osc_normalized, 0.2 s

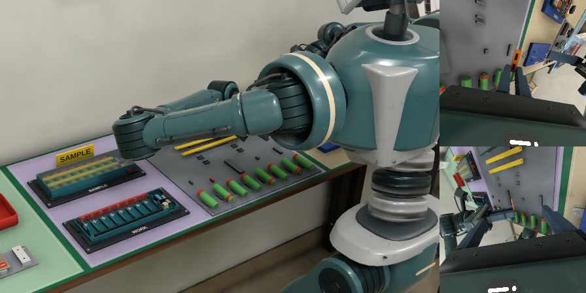R 384 -77 141, 1 70 -71, 1 -71 -70, 110. L 353 0 80, -1 -70 -71, 0 -71 70, 11. Base. Camera -739 1025 934, 67 -54 -52, -60 -80 5

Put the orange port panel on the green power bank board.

[0.000, 0.014, -0.013, 0.000, 0.000, 0.000, -1.00, 0.000, 0.000, 0.000, 0.000, 0.000, 0.000, 1.00, 0.000, 0.000, 0.000]
